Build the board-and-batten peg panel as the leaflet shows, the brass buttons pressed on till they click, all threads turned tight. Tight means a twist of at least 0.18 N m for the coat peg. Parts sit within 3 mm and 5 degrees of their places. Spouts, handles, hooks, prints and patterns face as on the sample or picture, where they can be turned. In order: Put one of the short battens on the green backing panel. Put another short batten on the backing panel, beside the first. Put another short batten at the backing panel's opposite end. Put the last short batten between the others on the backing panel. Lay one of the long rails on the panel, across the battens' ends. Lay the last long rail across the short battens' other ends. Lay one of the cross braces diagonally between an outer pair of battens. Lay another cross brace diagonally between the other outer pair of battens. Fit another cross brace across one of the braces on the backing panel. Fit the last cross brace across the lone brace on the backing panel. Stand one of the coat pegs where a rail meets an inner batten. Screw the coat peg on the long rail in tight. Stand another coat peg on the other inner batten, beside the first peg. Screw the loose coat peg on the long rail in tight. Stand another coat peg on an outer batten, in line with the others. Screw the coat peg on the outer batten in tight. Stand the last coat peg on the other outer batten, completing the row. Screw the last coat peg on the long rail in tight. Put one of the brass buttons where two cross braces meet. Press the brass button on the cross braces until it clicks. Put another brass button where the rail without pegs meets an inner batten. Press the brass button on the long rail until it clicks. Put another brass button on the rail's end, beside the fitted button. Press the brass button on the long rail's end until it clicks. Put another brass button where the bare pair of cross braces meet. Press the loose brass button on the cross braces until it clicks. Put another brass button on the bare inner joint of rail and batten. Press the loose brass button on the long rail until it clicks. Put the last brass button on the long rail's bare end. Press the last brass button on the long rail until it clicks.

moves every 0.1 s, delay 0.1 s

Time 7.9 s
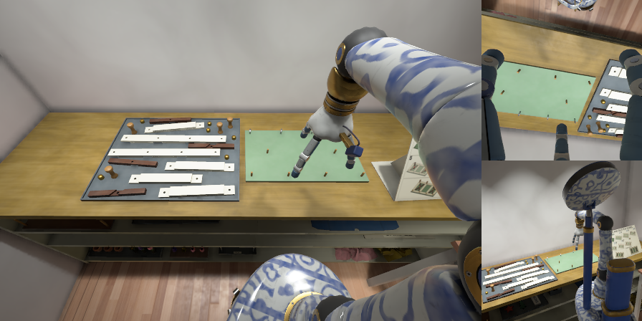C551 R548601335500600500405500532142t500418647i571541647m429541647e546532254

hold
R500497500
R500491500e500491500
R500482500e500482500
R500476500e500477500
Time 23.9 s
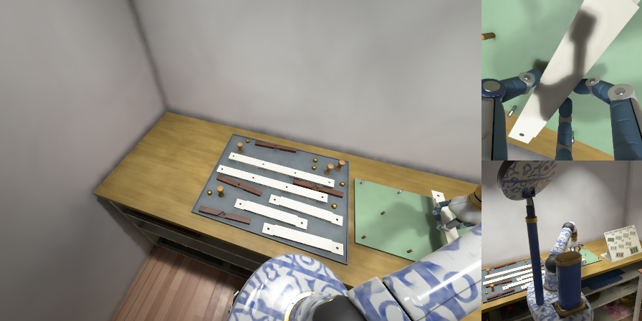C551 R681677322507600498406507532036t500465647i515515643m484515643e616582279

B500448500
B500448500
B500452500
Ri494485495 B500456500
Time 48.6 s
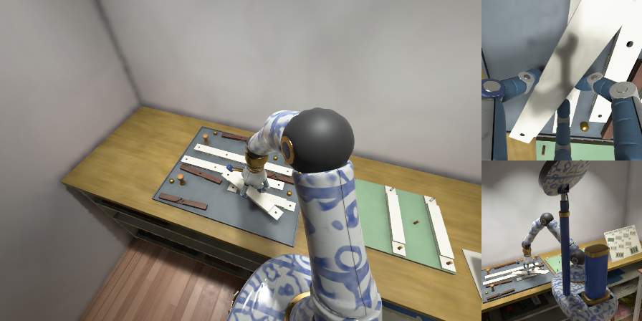C551 R513676354498600499570502571040t500464647i520514644m480514644e528554301

R539496501499519500500
R539497502500518500500
R539497501500518500500
R540498501499518501500
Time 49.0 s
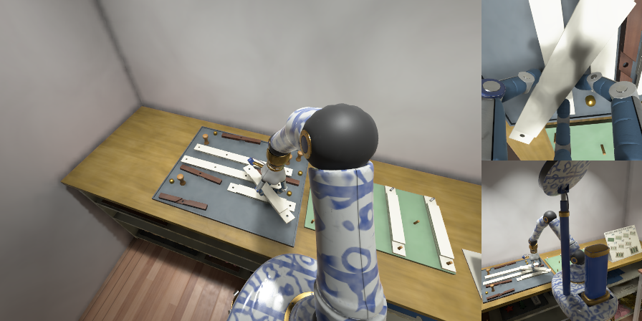C551 R530675355497600499587503549040t500464647i520514645m480514644e534552301

R540499501499519501500
R540500501500519500500
R539500501500519500500
R539500501500518500500
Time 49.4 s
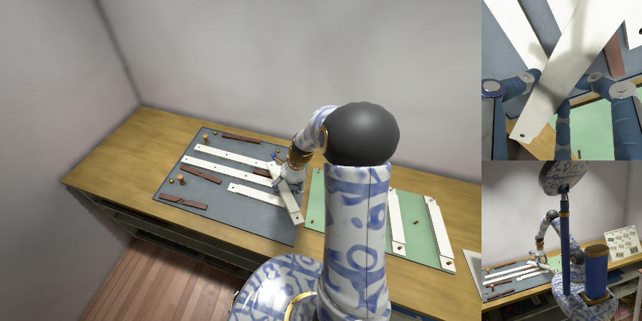C551 R547674355496600499597504523040t500464647i520514645m480514644e541552301

R539501502500518500500
R539502501500519500500
R538502501500519501500
R538503501501518501500
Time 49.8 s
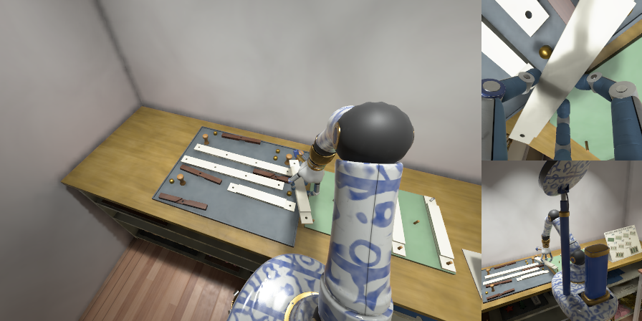C551 R563675356495600500600505496040t500464647i520514645m480514644e547553303

R535504501501516500500
R528505501500513500500
R520506500500510500500
R511506500
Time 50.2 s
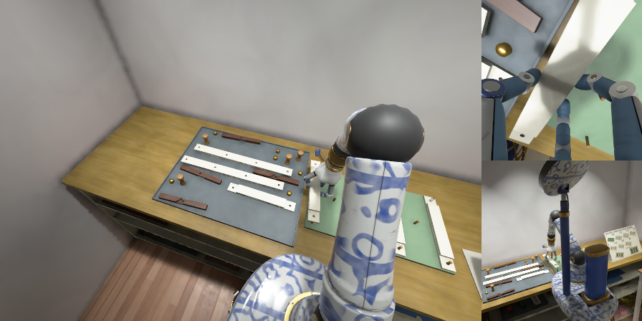C551 R578677357494600502596506472040t500464647i520514645m480514644e554556306

R504504500
hold
R500500500t500524491
hold
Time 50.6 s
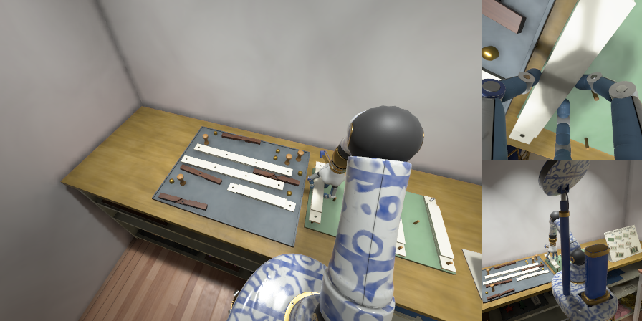C551 R581679357494600502594506468040t500464647i520514645m480514644e555558307

hold
R500500499500501500500
R500502498
R501504497
R501504497
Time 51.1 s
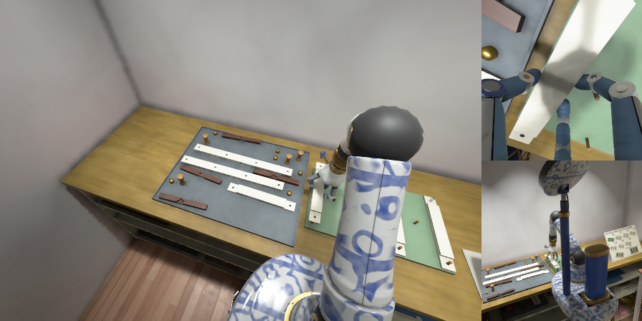C551 R581679356495600502594506467040t500464647i520514645m480514644e555558307

R500504498
R500505499
R500506499
R500506500
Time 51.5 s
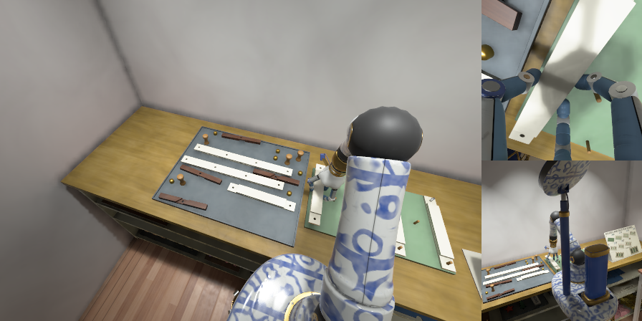C551 R581682356495600502594506467040t500464647i520514645m480514644e556558308

R500506500
R500505500
R500505499
R500505499t500525491m500485497
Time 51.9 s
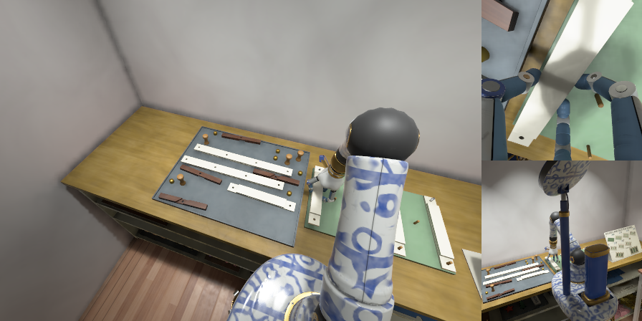C551 R581684356495600502594506467040t500464647i521513645m481514644e556560309

R500506499
R500506499
R500506500
R500505500
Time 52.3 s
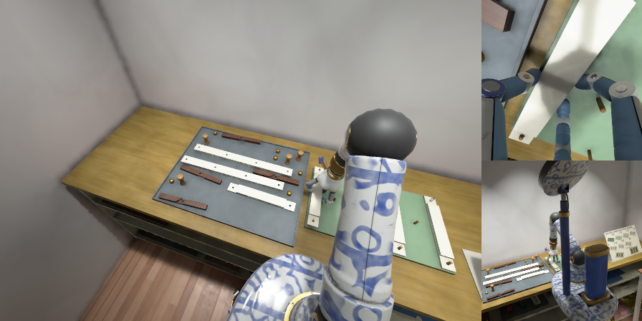C551 R581687356495600502594506467041t500464647i521513645m481514644e557561310

R500505499
R500505499
hold
hold
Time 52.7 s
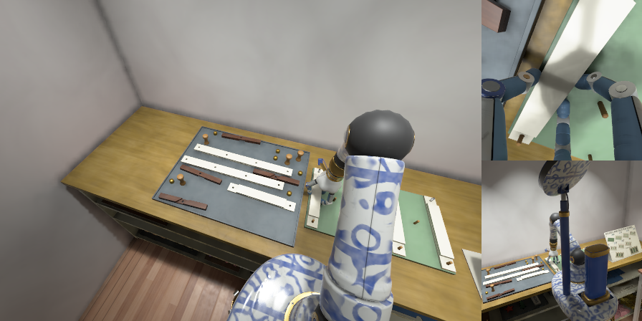C551 R581689356495600502594506467041t500464647i521513645m480514644e558563311

Rt500524491i498488496m501487497
Rt500512497i498495499m500493499
R500499500t500499500i500500501m499500500
Ri501500500m499500500
Rt500499500i502500500m498500500
R500499500t500499500i503501500m497501500
Rt500498500i504501500m496501500
